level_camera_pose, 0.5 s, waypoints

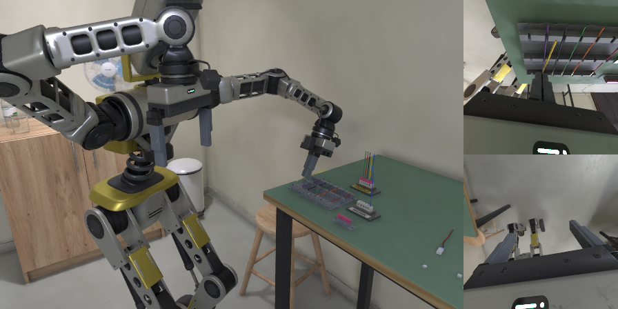R -91 220 627, 0 100 0, -57 0 -82, 110. L 227 480 1091, -38 88 -29, 39 -13 -91, 1. Base. Camera 534, -1 35 94, 100 3 0
R477555407500600500443500418110 L557620523462588471539487409001 B500500500

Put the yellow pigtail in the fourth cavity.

L567617510496595468496468405000
